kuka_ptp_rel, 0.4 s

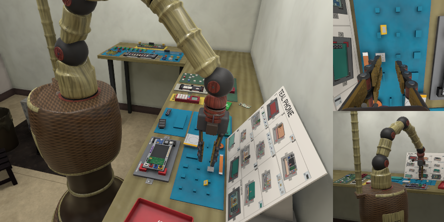R joints 61 27 31 78 0 45 71, 341 -552 53, 0 1 -100, -74 67 1, 28. Torso joints 209. Camera -65 -991 577, 42 75 -51, 88 -48 2

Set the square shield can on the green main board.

PTP_REL {A1 -0.08, A2 2.41, A3 -0.66, A4 -2.47, A5 0.00, A6 0.68, A7 0.08}
